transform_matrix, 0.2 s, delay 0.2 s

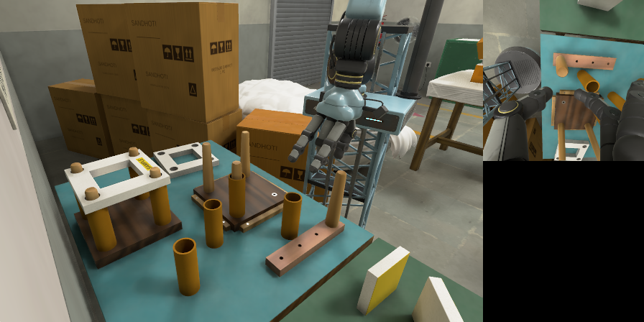R 515 133 1121, 6 -2 -100, 97 -22 6, 40, tips 0 -32 175, 30 121 160, 0 30 178, -30 125 157. Base. Camera 1185 343 1453, -70 -53 -47, -60 80 0
matrix: 0.217 0.975 0.057 0.515 0.976 -0.216 -0.022 0.133 -0.010 0.061 -0.998 1.121; gripper: 0.040; thumb: 0.000 -0.032 0.175; index: 0.030 0.121 0.160; middle: 0.000 0.030 0.178; ring: -0.030 0.125 0.157
base: 0.000 0.000 0.000

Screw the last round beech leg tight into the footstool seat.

matrix: -0.031 0.998 0.057 0.521 1.000 0.031 0.003 0.166 0.001 0.057 -0.998 1.119; thumb: 0.000 -0.033 0.175; index: 0.030 0.125 0.156; middle: 0.000 0.031 0.178
